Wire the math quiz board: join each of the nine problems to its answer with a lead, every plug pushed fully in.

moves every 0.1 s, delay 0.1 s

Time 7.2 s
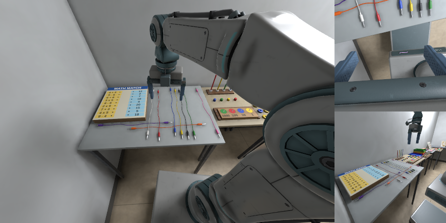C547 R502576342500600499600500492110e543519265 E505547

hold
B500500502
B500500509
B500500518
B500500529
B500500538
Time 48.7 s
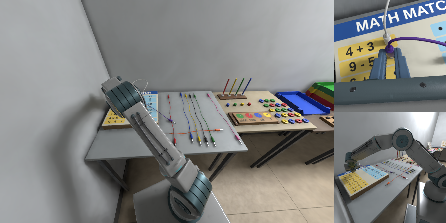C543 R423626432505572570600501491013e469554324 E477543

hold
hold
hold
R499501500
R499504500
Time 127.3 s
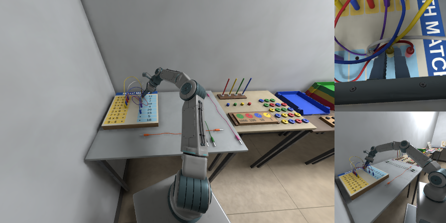C543 R452628435434575494491500600012e532572362 E477543

R500515500e504507503
R500517500
R500515500
R500513500
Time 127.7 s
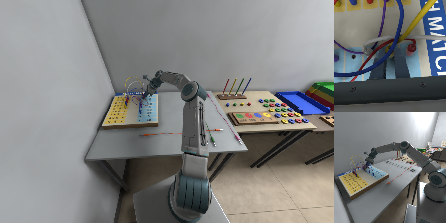C543 R452632435433574494491500600012e533574363 E477543

hold
hold
hold
hold
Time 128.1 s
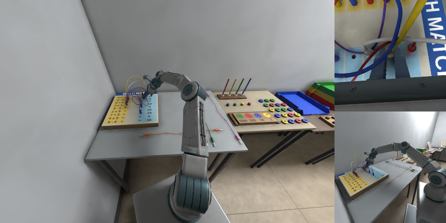C543 R452632436432574494491500600012e534575364 E477543

hold
R501513501
R501512501
R501507501
R500501501
R501499501
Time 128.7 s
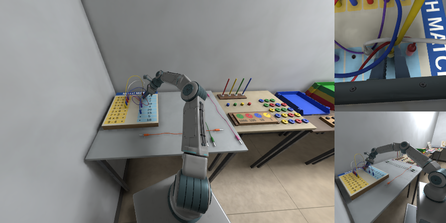C543 R452631435433574494491500600012e534575363 E477543

R501499500500500499511
hold
hold
hold
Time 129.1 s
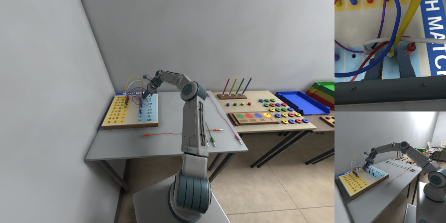C543 R453631435434575494491500600023e533574363 E477543

R499500500
hold
R499500500
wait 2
R504495500
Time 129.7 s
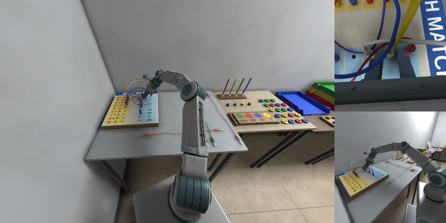C543 R452631435434575494491500600023e533574363 E477543

R510488500
R520477501500500499500
R529468502499501497500
R538459502496502491500
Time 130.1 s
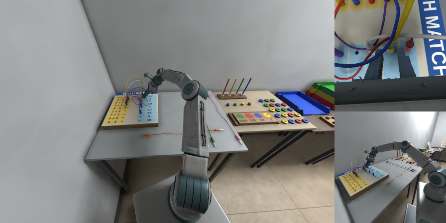C543 R456627435434575494491500600023e535572361 E477543

R543455499493504484500
R546459491491508477500
R549467482490512474500
R548479473489515473500
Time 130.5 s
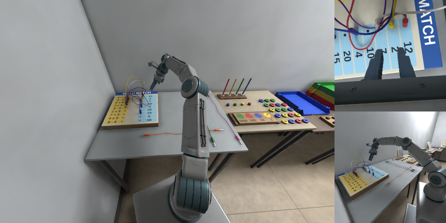C543 R474610435450586491498509600023e532564357 E477543

R545491467489517473513
R543500460488518474500
R544504456488519475500
R547506453488521477500
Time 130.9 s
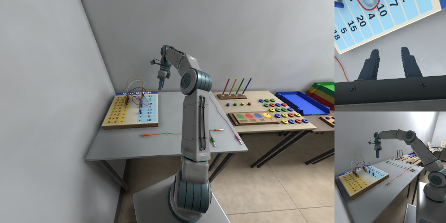C543 R492604422482597485527520594036e530551348 E477543

R548506451489522478500
R549507449489524479500e506478472
R549507448489525480500
R550508449489525482500
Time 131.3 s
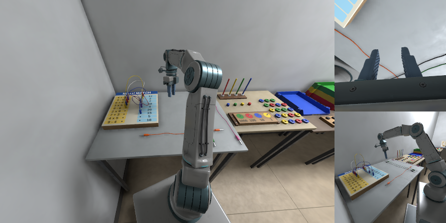C543 R512607403505596472560519577036e532540335 E477543

R549508449489526483500
R548509449487526484500
R547510449486526485500
R544514450484526487500
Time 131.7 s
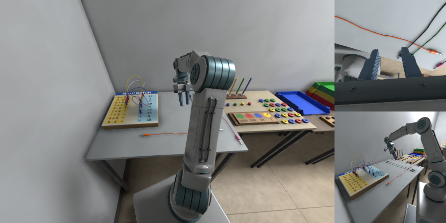C543 R532610382514587453587511548036e534534326 E477543

R542520451484525489500
R538528453485520492500
R533533454487515494500e518505503
R527534459491509497500
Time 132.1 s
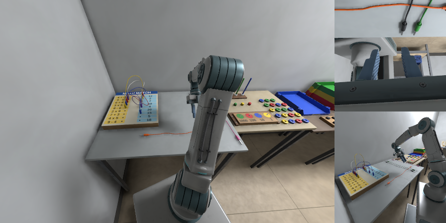C543 R549618362508573432599503514036e539534325 E477543

R522532467496504498500
R515523477499501499500
R509514486
R505507494
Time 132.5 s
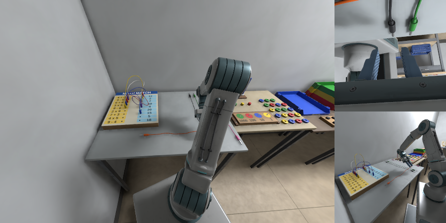C543 R559630348504567426600500505036e544536325 E477543

R502502498
hold
hold
R500503499500500500490
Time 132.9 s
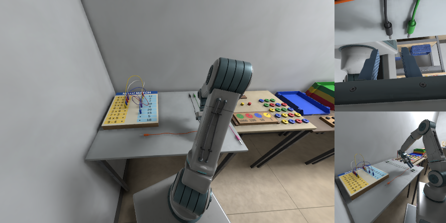C543 R560632347504567426600500505036e545536325 E477543

R500507499500499500500
R500514497
R500519496500499500500
R500520497500499500500
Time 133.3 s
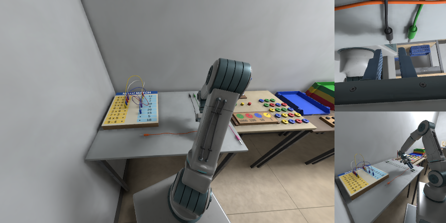C543 R560636346505567426600500506026e545536326 E477543

R500517498
R500513499
R500509500500500500500
R500505500
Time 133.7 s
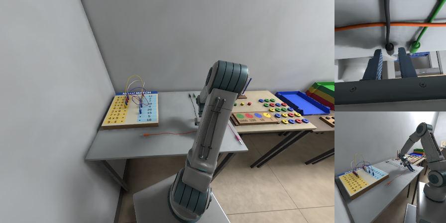C543 R560643345505567426600500507026e546539330 E477543

hold
R500500500
R500500500500500500474
hold
R499500500
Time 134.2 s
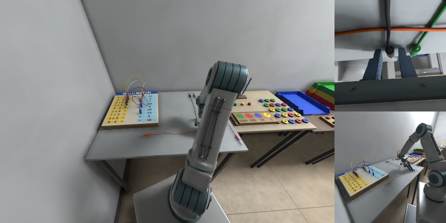C543 R560643345505567426600500507026e547540330 E477543

hold
hold
hold
R500494501
R499485502
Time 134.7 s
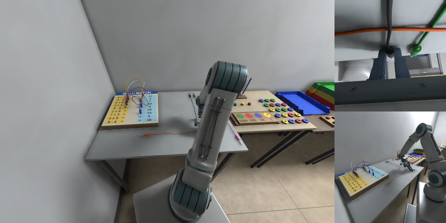C543 R560644345505567426600500507013e547540330 E477543

R496472503
R492461505
R482453509
R471453513
